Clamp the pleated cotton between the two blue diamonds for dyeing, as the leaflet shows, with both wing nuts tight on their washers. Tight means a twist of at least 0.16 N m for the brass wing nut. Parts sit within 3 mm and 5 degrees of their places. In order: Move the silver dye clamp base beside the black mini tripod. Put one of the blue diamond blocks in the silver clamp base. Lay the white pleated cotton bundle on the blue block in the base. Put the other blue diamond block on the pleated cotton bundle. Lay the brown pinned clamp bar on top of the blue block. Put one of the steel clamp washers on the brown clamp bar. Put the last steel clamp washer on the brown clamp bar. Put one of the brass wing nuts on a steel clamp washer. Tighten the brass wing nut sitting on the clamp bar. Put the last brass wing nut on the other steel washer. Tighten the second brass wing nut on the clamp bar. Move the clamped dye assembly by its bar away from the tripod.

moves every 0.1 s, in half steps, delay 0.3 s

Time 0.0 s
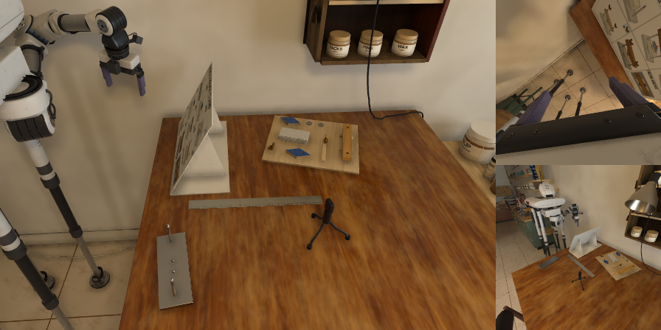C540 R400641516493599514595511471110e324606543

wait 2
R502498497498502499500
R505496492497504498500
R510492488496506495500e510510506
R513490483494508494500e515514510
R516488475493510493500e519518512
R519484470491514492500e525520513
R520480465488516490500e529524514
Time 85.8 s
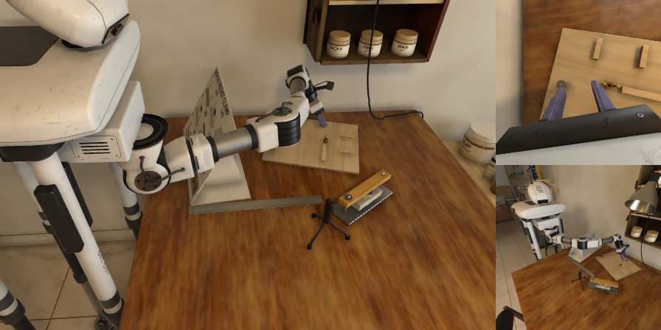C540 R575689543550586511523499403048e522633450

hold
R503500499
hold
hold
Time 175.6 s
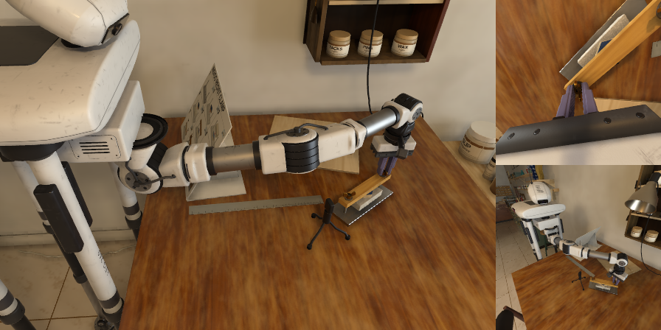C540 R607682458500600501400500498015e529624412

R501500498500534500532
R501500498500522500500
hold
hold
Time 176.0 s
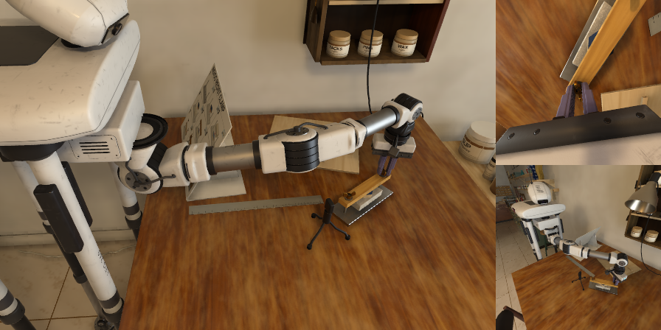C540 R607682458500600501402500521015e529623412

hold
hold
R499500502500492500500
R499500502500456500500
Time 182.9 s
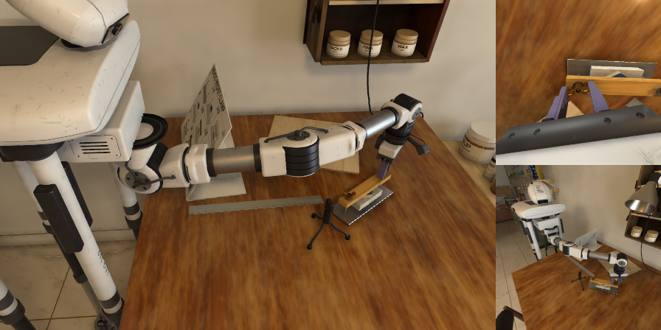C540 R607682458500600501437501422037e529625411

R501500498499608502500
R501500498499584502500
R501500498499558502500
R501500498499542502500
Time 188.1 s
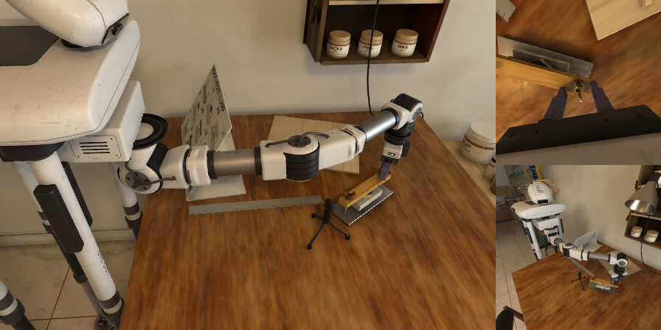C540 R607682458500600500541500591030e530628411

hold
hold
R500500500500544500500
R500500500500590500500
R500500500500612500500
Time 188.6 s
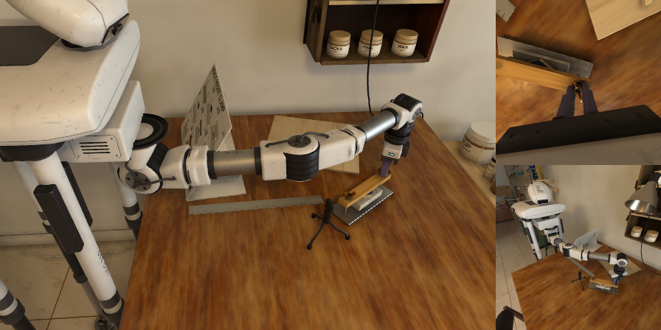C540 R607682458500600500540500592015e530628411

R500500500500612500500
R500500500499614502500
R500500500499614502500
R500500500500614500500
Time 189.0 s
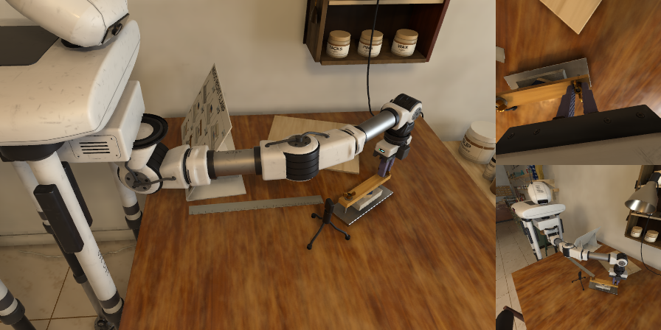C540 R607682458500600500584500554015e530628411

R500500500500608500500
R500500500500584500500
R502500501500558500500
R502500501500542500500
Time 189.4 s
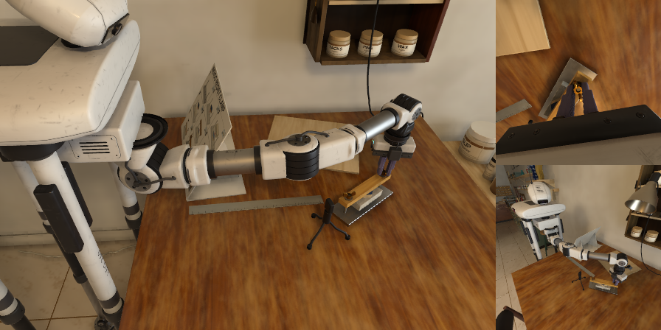C540 R607682458500600500597500477015e530627411

R502500501500538500500
R502500501500538500500
R502500501500542500500
R502500501500566500500
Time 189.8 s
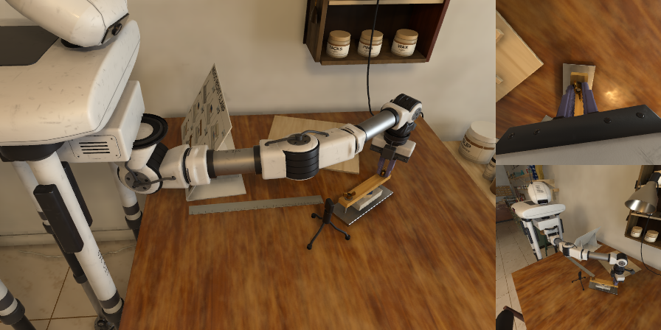C540 R607682458500600500580500440015e530627411

R502500501499588502500
R502500501499580502500
R502500501500558500500
R502500501501542498500
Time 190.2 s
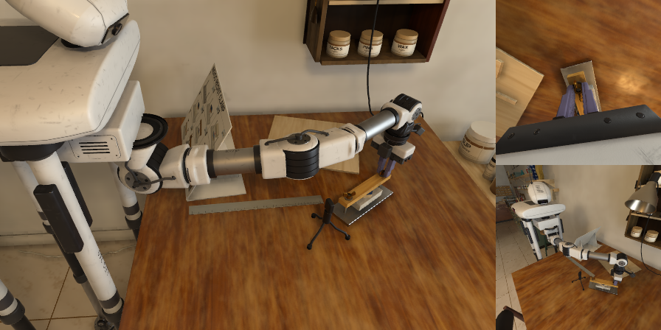C540 R606682458500600500543500410015e529627411

R503500499500538500500
R503500499500536500500
R503500499498538499500
R502500501498538499500
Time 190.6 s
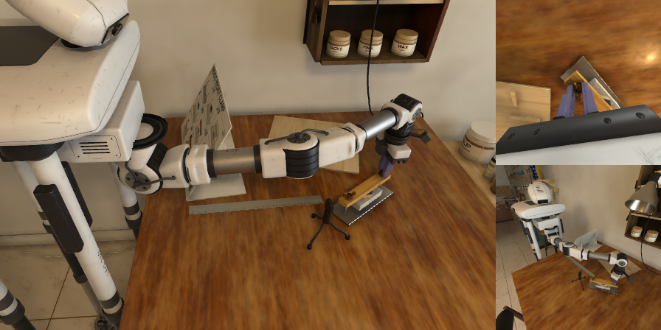C540 R606682458500600500513500401015e529627412

R503500499500538500500
R501500498500536500500e498490499
R501500498498536499500
R501500498498538499500
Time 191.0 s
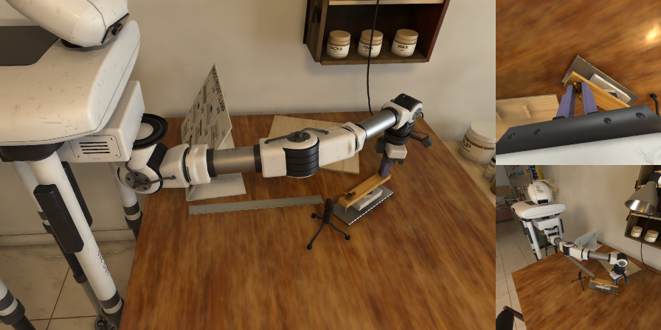C540 R606682458500600500483500402015e529626412

R501500498500544500500
R501500498500568500500
R501500498498594499500
R501500498497608501500
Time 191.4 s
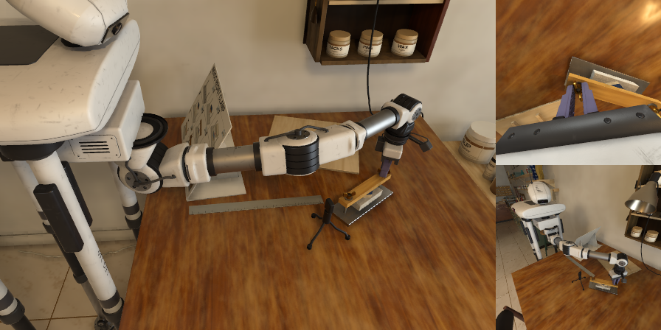C540 R607682458500600500460500408015e529625412

R501500498497608501500
R501500498499584502500
R501500498500558500500
R501500498498542499500
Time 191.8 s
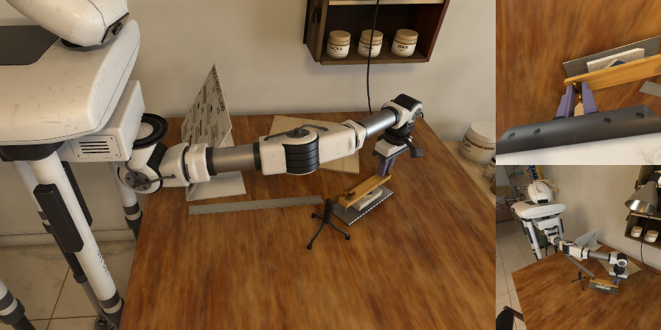C540 R607682458500600500409500459015e529624412

R501500498497538501500
R501500498499536502500
R501500498500542500500
R501502498500568500500
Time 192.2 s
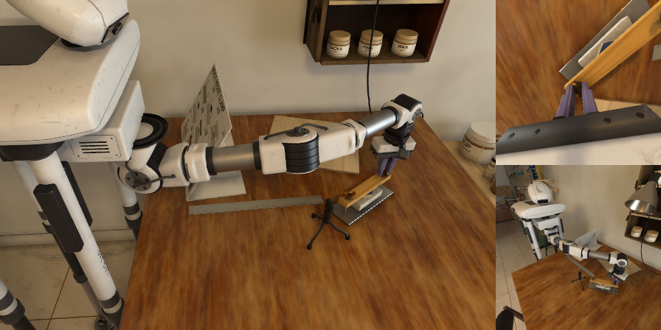C540 R607682458500600501400500490015e529624412

R501502498497588501532
R501502498497566501500
hold
R498502499500504500500
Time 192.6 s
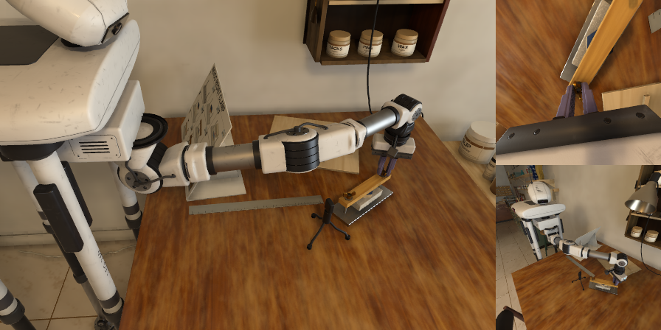C540 R607682458500600501404500529015e529623412

R499500502
hold
R500500500500492500500
R500500500500456500500
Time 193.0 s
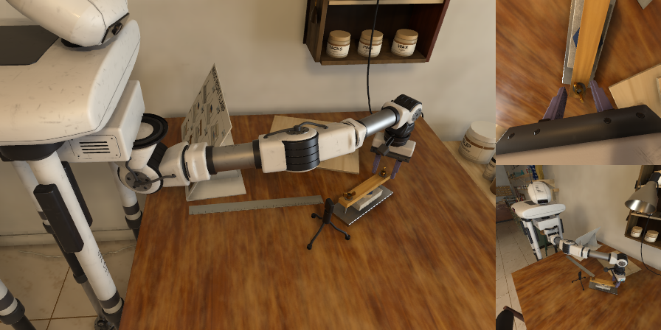C540 R607683458500600500412500548047e529623412

R500500500502414501500
R499500502502390501500
R500500500501386498500
R500498500501386498500
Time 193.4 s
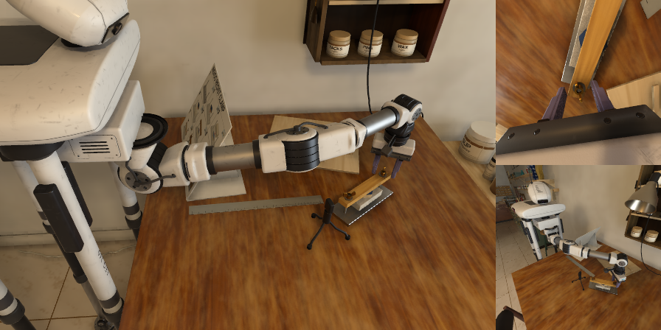C540 R607682458500600500405500530047e529623412

R500500500501384498500
R500500500500384500500
R500500500500390500500
R500500500500416500500
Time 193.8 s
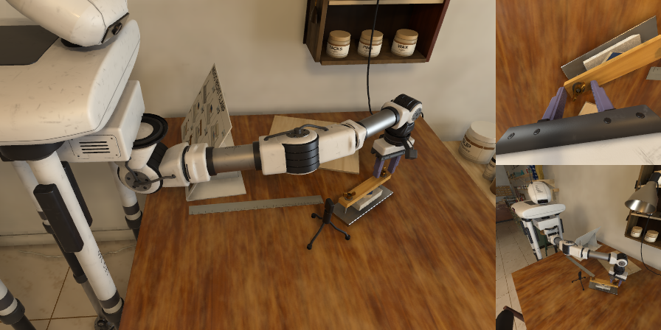C540 R607682458500600500418500443047e529624412

R500500500500444500500
R500500500500458500500
R500500500501462498500
R500500500501462498500
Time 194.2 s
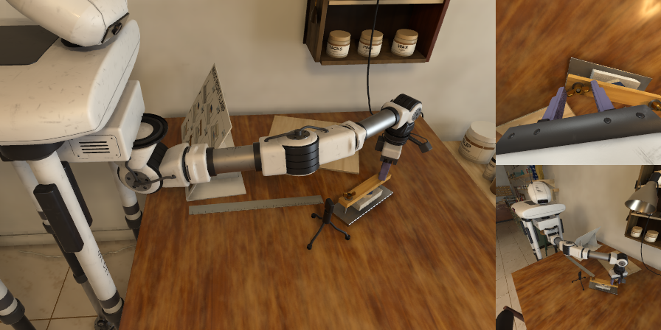C540 R607683458500600500462500408047e529625412

R501500498500458500500
R500500500500432500500
R500500500500406500500
R500500500502390501500
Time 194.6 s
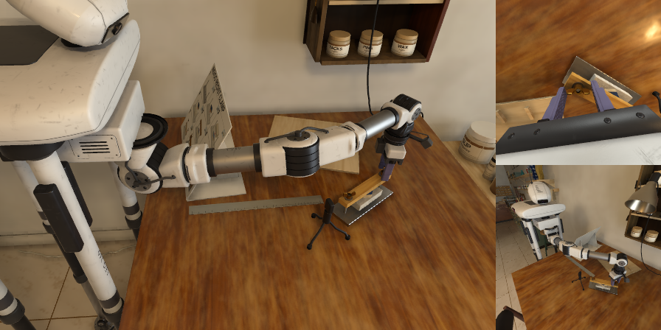C540 R607682458500600500493500400047e529625411

R500500500502394501500
R500500500500430500500
hold
R500500500500494500500
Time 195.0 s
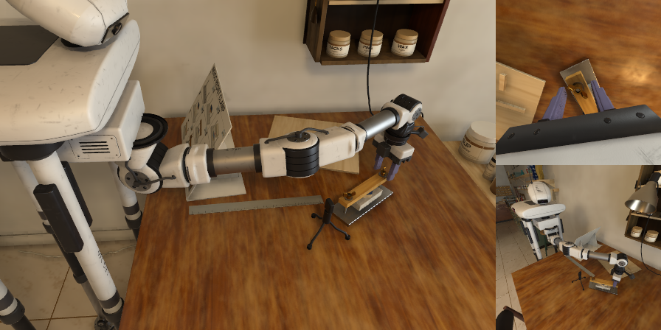C540 R607683458500600500559501419047e529626412

R500500500500500500460
R500500500500500500460
R500500500500500500460
R500500500500500500460
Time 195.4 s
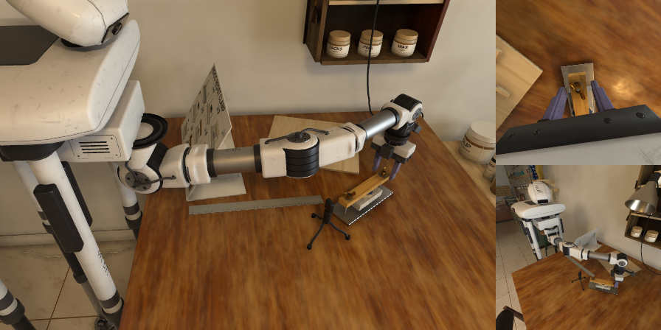C540 R607682458500600500569500427047e529626412

hold
hold
hold
hold
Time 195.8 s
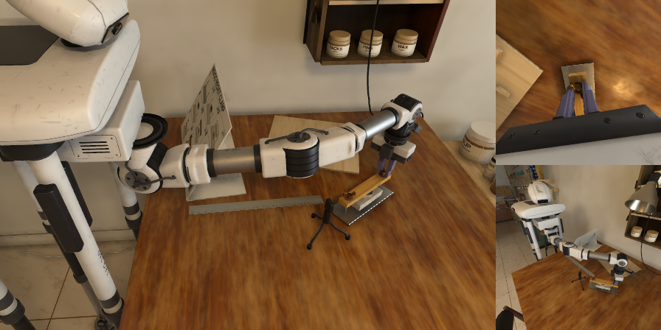C540 R607682458500600500569500427015e529626412

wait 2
R500500500500538500500
R500500500500574500500
R500500500500592500500
R500500500500594500500
R500500500500594500500
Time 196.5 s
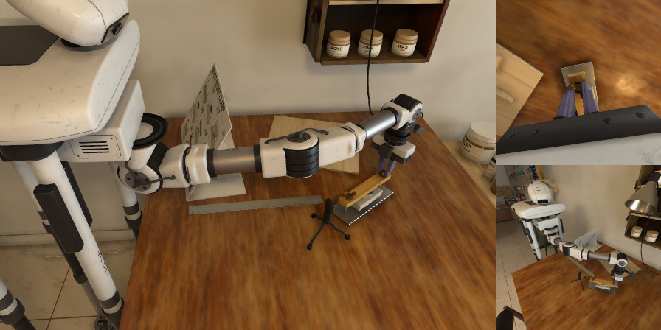C540 R607682458500600500549500413015e529626411

R500500500499592502500
R500500500499582502500
R500500500500570500500
R500500500498554499500
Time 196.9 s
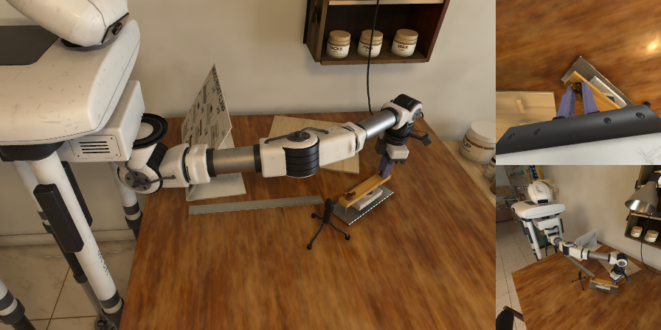C540 R607682458500600501494501400015e529626411

R500500500497538501500
R500500500500526500500
R500500500500518500500
hold
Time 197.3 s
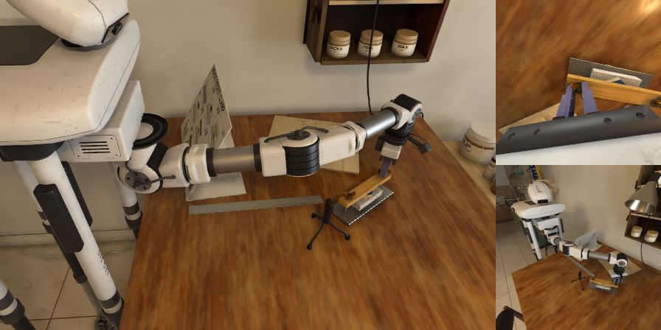C540 R607682458500600500449500414015e529625412

hold
hold
R500500500500504500500
R500500500500508500500
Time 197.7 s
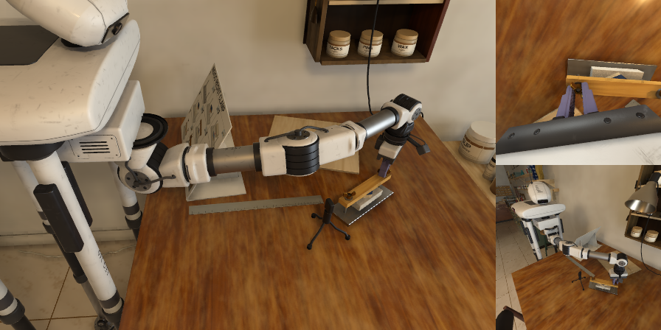C540 R607682458500600500442500418015e529625412

R500500500500510500500
R500500500500508500500
hold
hold
R500500500500508500500
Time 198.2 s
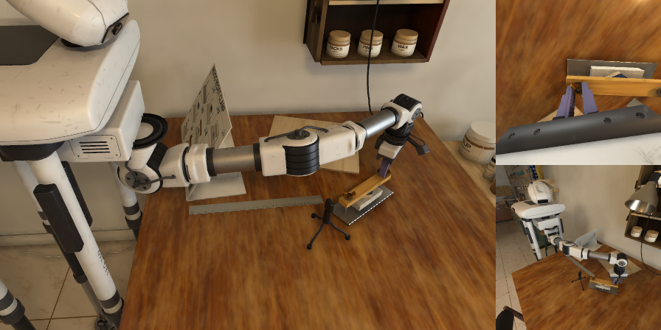C540 R607682458500600500439500421015e529625411

R500500500500514500500
R500500500500514500500
R500500500500512500500
hold
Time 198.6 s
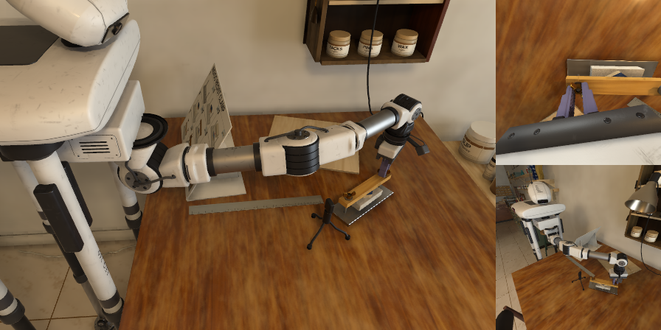C540 R607682458500600500436501423015e529625411

hold
R500500500500502500533
hold
hold
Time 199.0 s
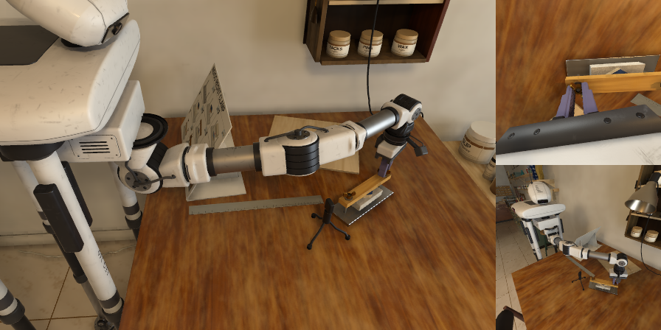C540 R607682458501600500432501427015e529625411

hold
hold
hold
R500498500
R500488500
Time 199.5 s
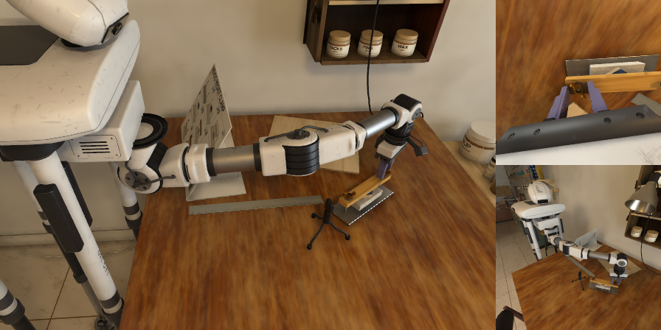C540 R607682458501600500432501427042e529625411

R500472500500500500506
R499452497498494499500
R494442494498488496500
R490456489496478491500
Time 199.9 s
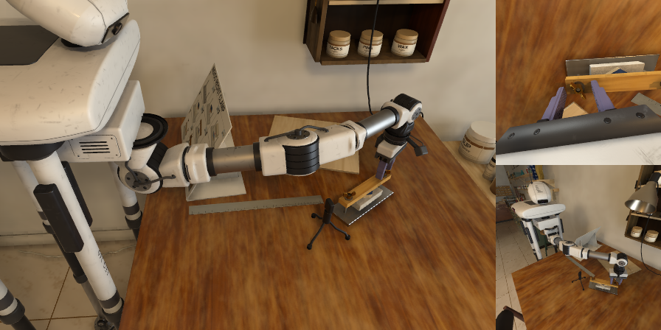C540 R607682458500600500431501427048e529624411

R488482485494468487500
R486500484495462485500
R485504486495462485500
R485504486496464483500
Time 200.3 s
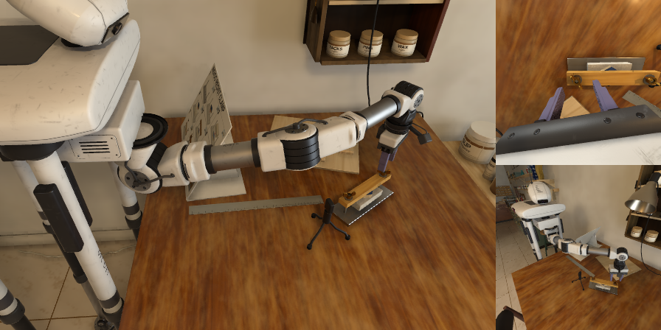C540 R606672457504600499438501422054e528619409

R487504487496464483500
R487504487498464485500
R487502487498462485500
R487504487499462483500
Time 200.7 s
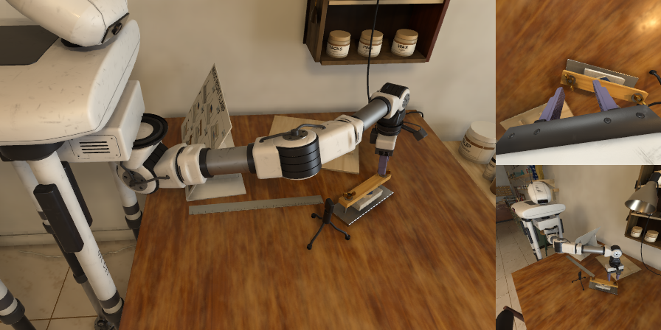C540 R603672454515599497460504408054e526615397

R486504489501464484500
R485504490501464484500
R486504489501464484500
R486504489501462484500
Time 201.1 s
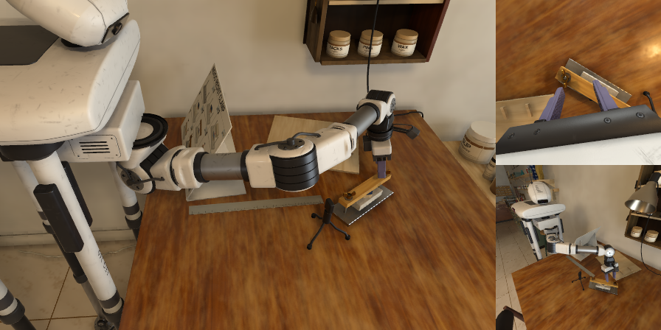C540 R600673452527596501486505401054e523613386

R485506490502462485500
R485504490504464483500
R485504490504464483500
R483504489504464483500
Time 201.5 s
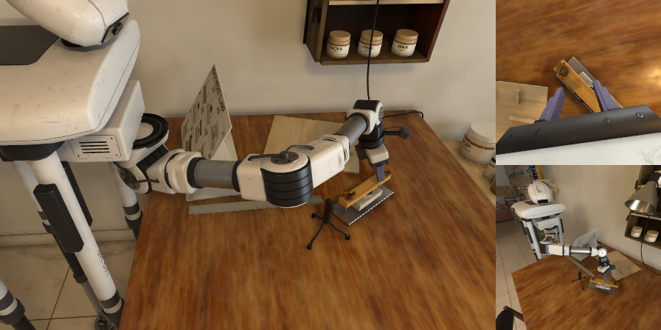C540 R597674449537593509513505401054e518613375

R484506492505464484500
R484504492504466486500
R485504493504470486500
R489502495504478490500
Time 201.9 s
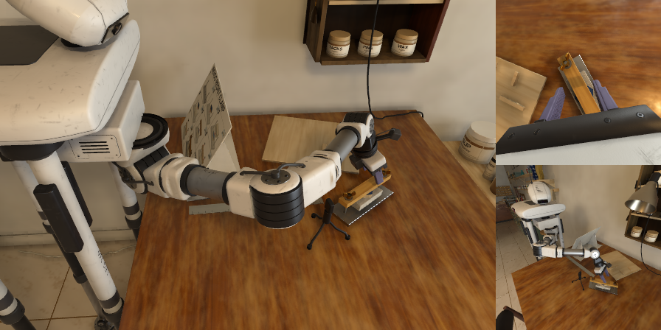C540 R594675447544588521538503408054e513616365

R494502498502484494500
R498500499
hold
hold
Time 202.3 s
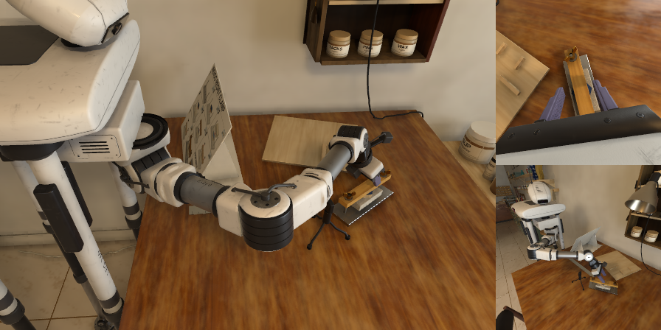C540 R591676446546583532557501418054e509620357

hold
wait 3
R500514500
R500526500501498498500
R502538501
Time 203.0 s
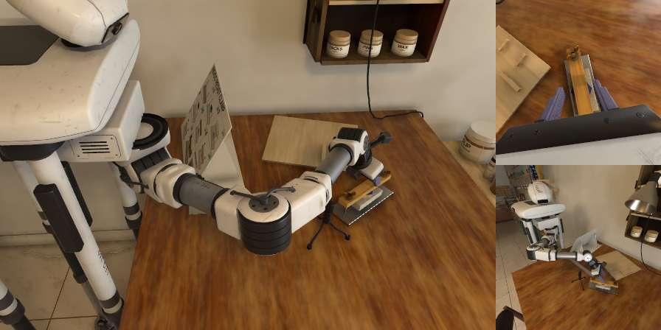C540 R591676446546582534560500420054e508621356

R503540499
R502536501
R500526500502500501500
R500514500
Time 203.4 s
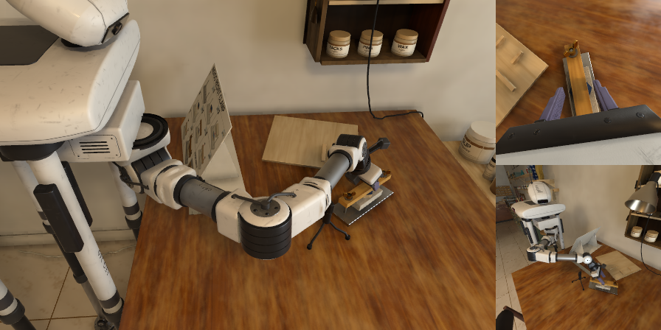C540 R591683446546582535561500420054e509625356

hold
hold
R500500500500500500460
R500500500500500500460
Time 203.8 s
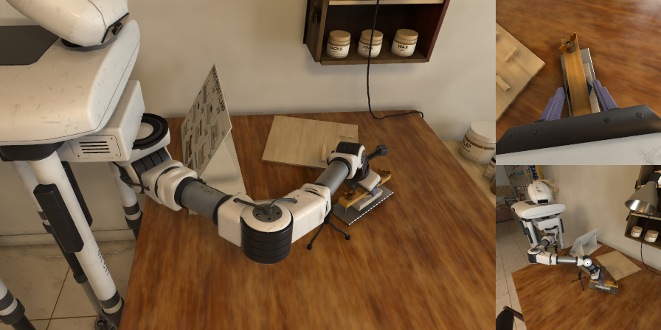C540 R591686446546582535561501420054e509627356

R500500500500500500460
R500500500500500500460
R500500500500500500466
hold
hold
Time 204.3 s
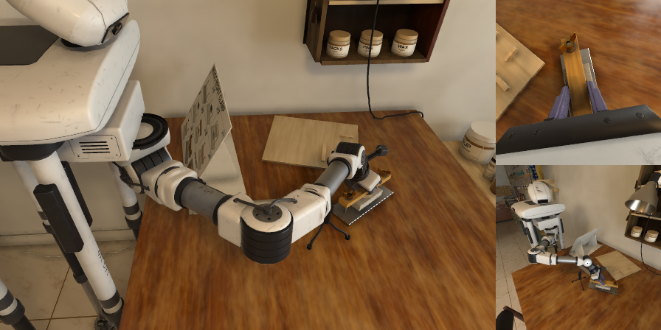C540 R591686446546582535561501420032e509627355

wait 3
R500488500
R500474500
R500456500
R500438500
R500436500
R495440497
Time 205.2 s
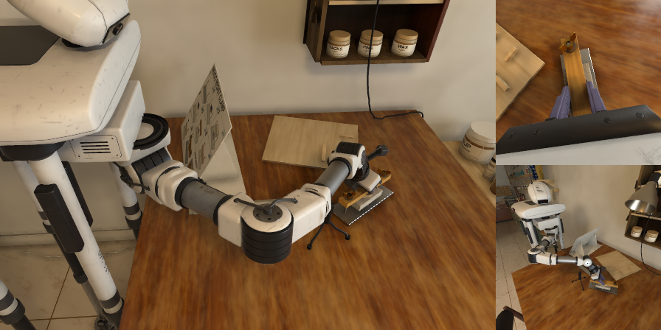C540 R591686446545582535561501420031e509626355

R495460497
hold
hold
R498488499
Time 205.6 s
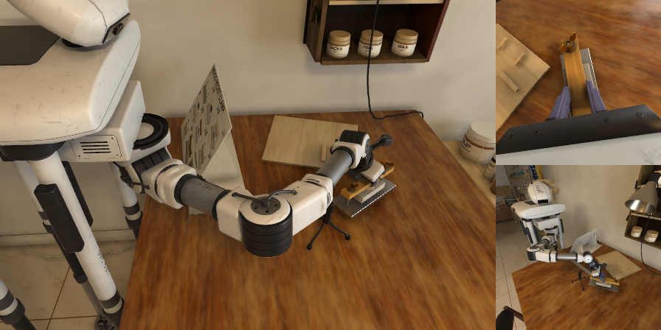C540 R591677446545583535561501420031e508622356

hold
hold
hold
R497488498502500497500
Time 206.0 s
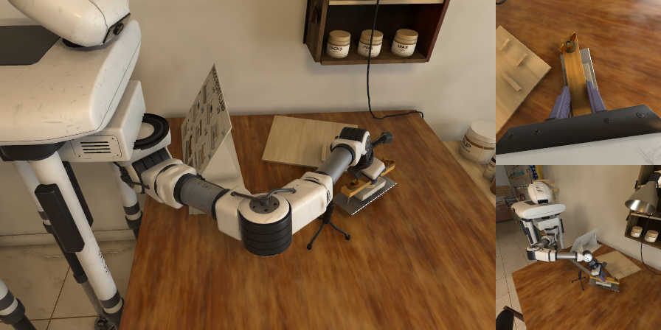C540 R591676446545582535561501420031e508621356

R502486494502502497500
R509486482501506498500
R525486461501512498500
R541488436501520498500
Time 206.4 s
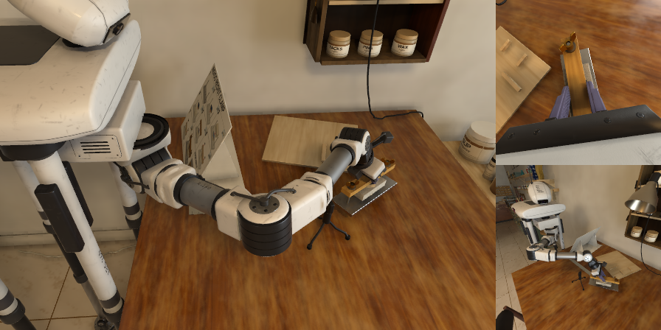C540 R591675446545582535561501420031e508621356

R556488415501528498500
R565488401499532497500
R565486397500534496500
R560486394499536497500e495490497
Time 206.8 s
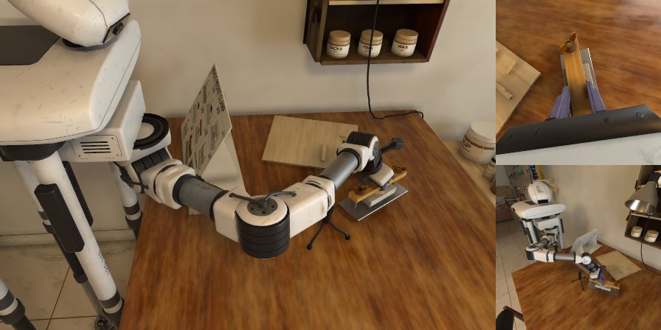C540 R598676437548582530552501414031e507621354

R545486391501538498500e493490493
R528486390501540498500e485488486
R505488387501540498500e473482476
R486488387501540498500e468478472
